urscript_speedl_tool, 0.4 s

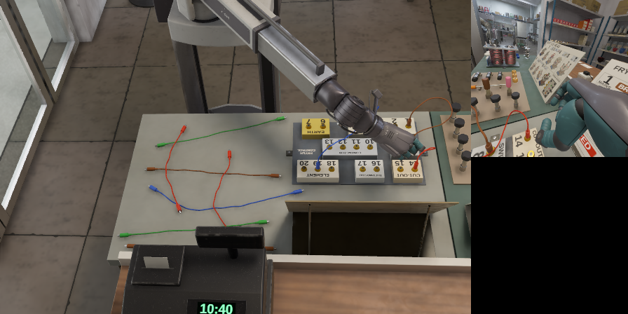R 378 1318 1114, 45 85 26, 69 -15 -70, 12, tips 17 25 104, 18 70 105, 6 36 87, -8 32 78, -18 32 70. Base. Camera 1484, -7 76 64, 100 9 0

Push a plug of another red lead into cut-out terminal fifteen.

speedl(in_tool([-0.171, -0.097, -0.117, -0.13, -0.42, -0.38]), a=5)
rq_move(222)
set_thumb([0.000, 0.000, 0.000])
set_index([0.000, 0.000, 0.000])
set_middle([0.000, 0.000, 0.000])
set_ring([0.000, 0.000, 0.000])
set_little([0.000, 0.000, 0.000])
set_base([0.000, 0.000, 0.000])
